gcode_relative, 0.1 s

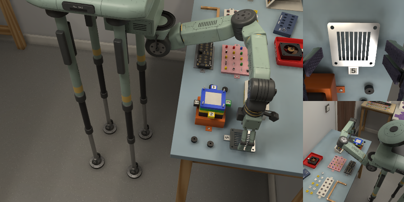R 619 -359 37, 1 0 -100, 6 -100 0, 102. Base. Camera 443 -1081 1025, -15 63 -77, 98 22 0

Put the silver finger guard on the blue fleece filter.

G91 G1 X-0.1 Y0.0 Z-6.1
